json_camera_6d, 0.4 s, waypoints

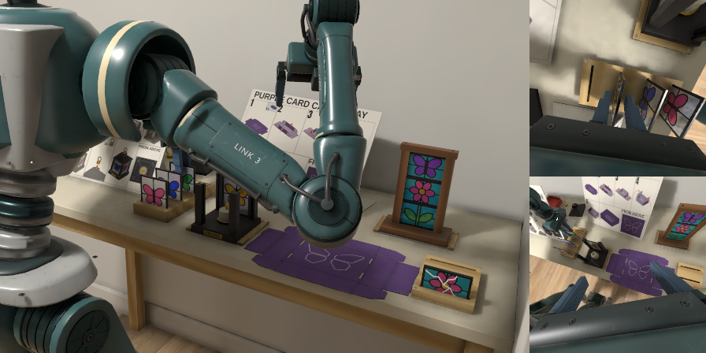R 87 -138 922, -6 50 86, 100 4 5, 110. L -217 -19 1358, 4 95 31, -45 29 -85, 24. Base. Camera 1352, 5 -94 -35
{"right": {"position": [0.087, -0.138, 0.922], "rotation": [0.010, -0.866, 0.500, 0.998, 0.040, 0.048], "gripper": 0.110}, "left": {"position": [-0.217, -0.019, 1.358], "rotation": [0.893, 0.108, -0.438, -0.450, 0.289, -0.845], "gripper": 0.024}, "base": [0.000, 0.000, 0.000]}

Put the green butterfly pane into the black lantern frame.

{"right": {"position": [0.087, -0.138, 0.922], "rotation": [0.011, -0.866, 0.499, 0.998, 0.040, 0.048], "gripper": 0.110}, "left": {"position": [-0.217, -0.013, 1.360], "rotation": [0.893, 0.106, -0.437, -0.448, 0.286, -0.847], "gripper": 0.024}, "base": [0.000, 0.000, 0.000]}
